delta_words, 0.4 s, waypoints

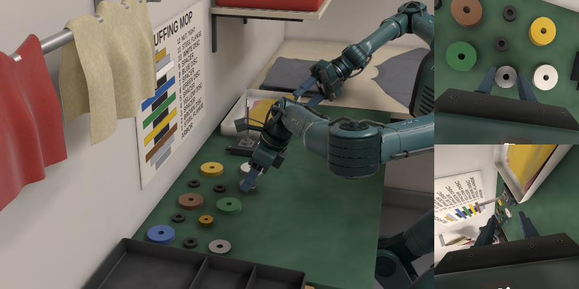R 230 587 1451, -76 46 -45, 40 89 24, 50. L 68 676 1164, -41 90 13, 30 0 95, 45. Base. Camera 700, -1 44 90, 100 1 0

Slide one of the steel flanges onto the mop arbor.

L right 1 up 43 away 5 cw 2 close 5 B500500500
